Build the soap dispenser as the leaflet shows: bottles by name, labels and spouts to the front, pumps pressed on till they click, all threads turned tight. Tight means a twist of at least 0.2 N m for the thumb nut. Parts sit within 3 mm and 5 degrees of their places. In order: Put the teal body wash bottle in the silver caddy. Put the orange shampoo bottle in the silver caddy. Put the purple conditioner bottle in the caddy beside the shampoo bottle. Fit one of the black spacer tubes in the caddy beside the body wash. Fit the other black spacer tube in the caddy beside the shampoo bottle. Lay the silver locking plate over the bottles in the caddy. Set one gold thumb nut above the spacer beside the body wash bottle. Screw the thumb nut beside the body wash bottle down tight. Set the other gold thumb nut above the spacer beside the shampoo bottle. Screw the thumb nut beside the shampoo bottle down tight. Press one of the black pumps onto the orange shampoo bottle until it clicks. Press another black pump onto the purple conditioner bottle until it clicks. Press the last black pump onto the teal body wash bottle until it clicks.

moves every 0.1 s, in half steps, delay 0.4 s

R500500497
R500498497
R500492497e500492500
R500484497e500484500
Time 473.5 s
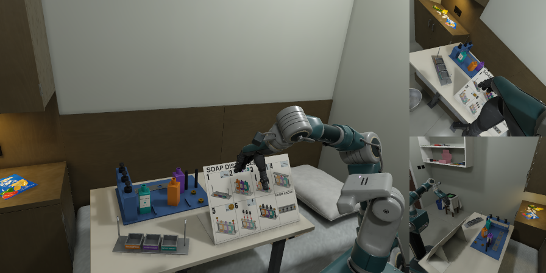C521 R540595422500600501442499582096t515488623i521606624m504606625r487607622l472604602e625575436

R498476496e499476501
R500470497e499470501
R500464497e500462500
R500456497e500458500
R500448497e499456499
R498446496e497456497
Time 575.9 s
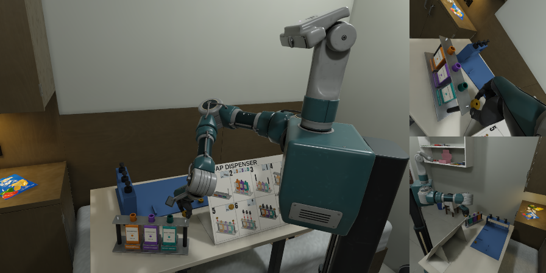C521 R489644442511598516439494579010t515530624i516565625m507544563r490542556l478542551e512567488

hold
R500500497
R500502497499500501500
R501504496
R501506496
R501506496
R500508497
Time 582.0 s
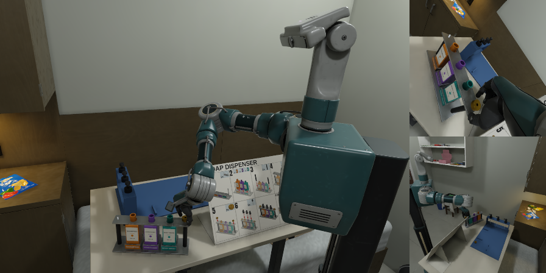C521 R489650442510599514439495579024t515520625i516574626m507544574r490541565l479539560e513571489

R506498500488500519500
R504498498492500512500
hold
R500500497
hold
hold
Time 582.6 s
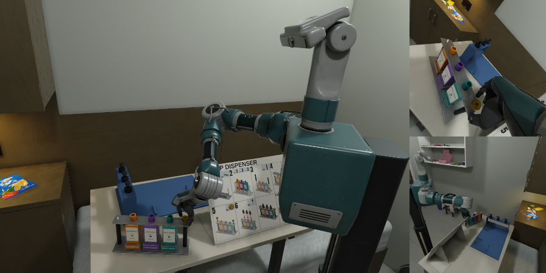C521 R489650442498600505439495579024t515520625i516574626m507544574r490540566l479539560e517572494

hold
R480496503
R461492509
R459494519e506478508
R472498526i499500500e513482515
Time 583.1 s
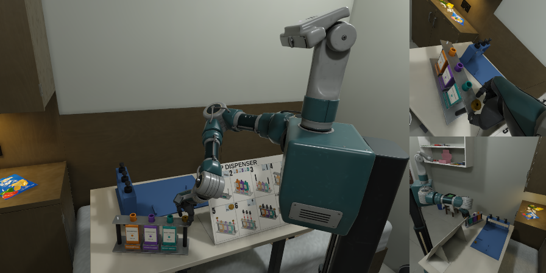C521 R489650442497600505439495579024t515520625i516574626m507544574r490540566l479539560e517572494

R491500533t499501499
R511500535t498503499
R530500526t496502499
R541500512t493501500
R544500489t491497500
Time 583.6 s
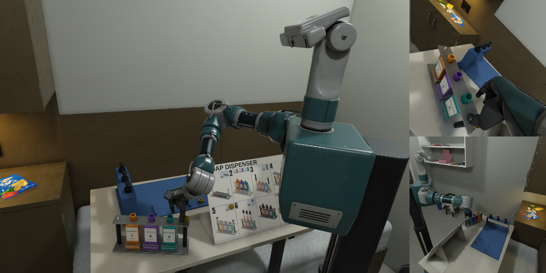C521 R481649447497600504439495579025t518519625i515574626m507544574r490540566l479539560e519568496

R535502470t492493501
R515502456t495489501e471506472
R495502453t500489502e467504468
R477500467t503490501
R466500484t506495501
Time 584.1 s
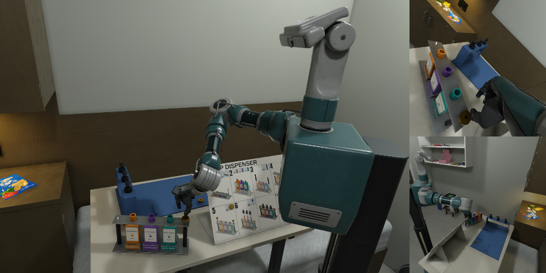C521 R488649450497600505439495579016t511528623i515574626m507544574r490540566l479539560e523569500

R468500508t504501500
R475500523t503504500
R492498534t502505500
R511498535t500506500
R529500525t497507499
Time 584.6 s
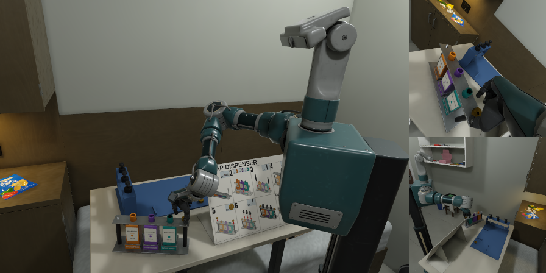C521 R483649444497600505439495579029t513514625i515574626m507544574r490540566l479539560e518570494

R541502512t492506499e517496517
R544502492t490501500
R536502471t490494501
R517502456t493490501
R500502453t497487502
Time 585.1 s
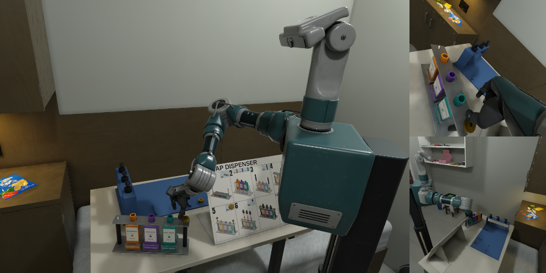C521 R484649451497600505440494580016t521528623i515574626m507544574r490540566l479539560e523568500

R498502462t502487502
R502500474t506491502
R507500487t505498501
Rt504502500
Rt503504500
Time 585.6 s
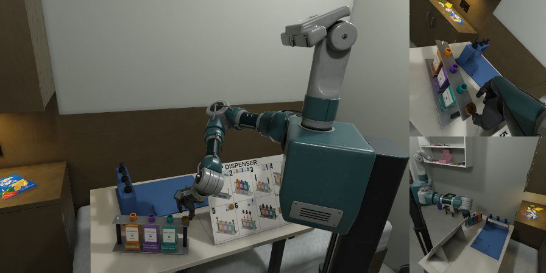C521 R488649444497600505439495579025t509519624i515574626m507544574r490540566l479539560e519571495

Rt502503499
hold
hold
R480498500
R463498506e499486501
R459498516e504484507
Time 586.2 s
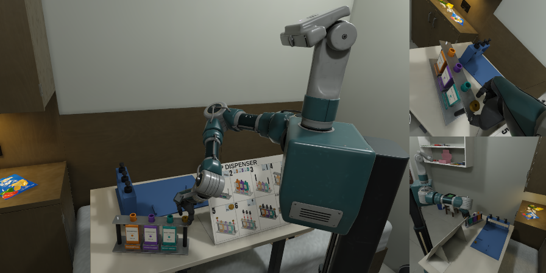C521 R489649442497600505439495579024t515520624i515574626m507544574r490540566l479539560e518572494

R472500523t500501500e512486514
R491498533
R511498535
R530500526t496503500
R543500513t491503500
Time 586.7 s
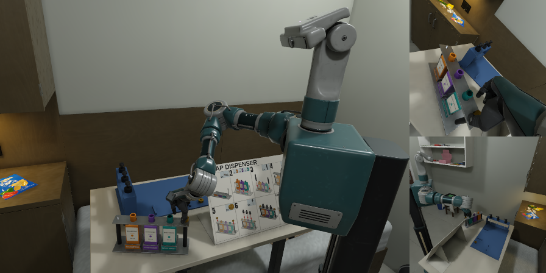C521 R482649445497600505439495579026t516518624i515574626m507544574r490540566l479539560e518569495

R545500490t489499501
R536502471t490493501
R515502456t494489501e473508474
R493502455t499489501
R475500468t502493501
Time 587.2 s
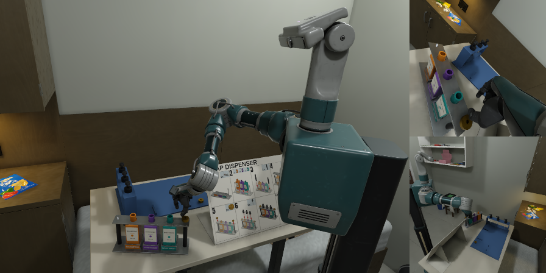C521 R487649451497600505440494580014t516530623i515574626m507544574r490540566l479539560e524569500

R467500485t504496501
R468500508t504499500
R475500523t504503500
R492500534t503505499
R511498535t501507499
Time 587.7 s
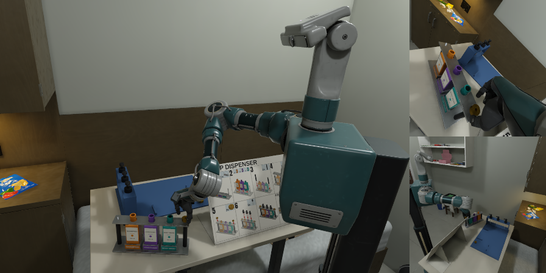C521 R485649443497600505439495579028t511516625i515574626m507544574r490540566l479539560e518570494

R527500526t497508499e525492523
R541500515t492508499e517492517
R545502496t488507499
R542504479t484502500
R528504465t481495501
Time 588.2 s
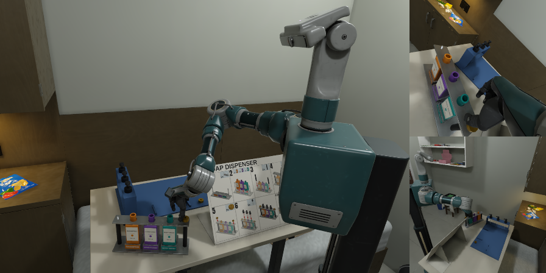C521 R483649449496600504439495579027t526517624i515574626m507544574r490540566l479539560e522569499

R512504464t478491502
R494504472t477485502
R480506486t477482502
R475506506t480481501
R478506523t486485500e509486511
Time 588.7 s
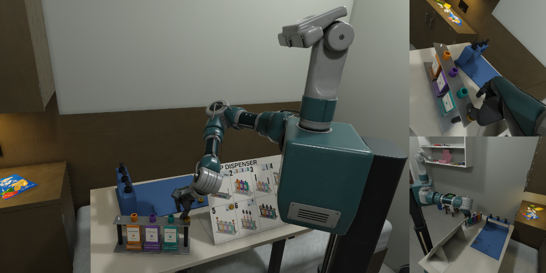C521 R486649445496600504440494580010t524534621i515574626m507544574r490540566l479539560e519570496

R497504535t491490499
R514504538t494497499
R533506532t494504499
R546508519t492508499
R548508499t490508499
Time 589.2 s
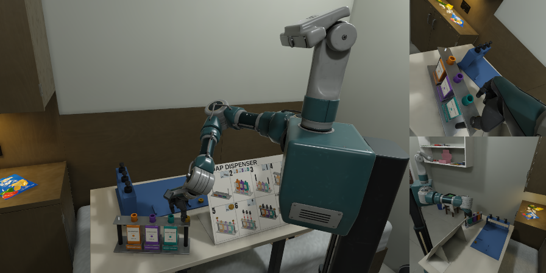C521 R481649446497600504439495579035t509509625i515574626m507544574r490540566l479539560e520568496

R541508481t487508498
R515502467t493509498
R496500460t502508499e470506471
R495500465t508502501
R504500476t510501501
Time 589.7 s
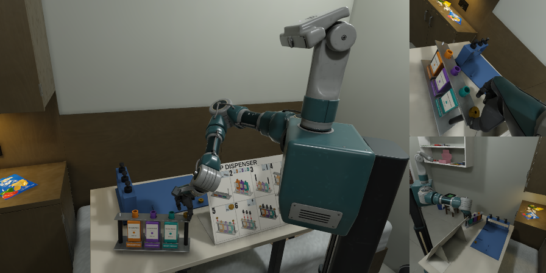C521 R489649449497600504440495580030t507514624i515574626m507544574r490540566l479539560e523570499

R508500488t510501501
Rt504500501
Rt501500500
hold
hold
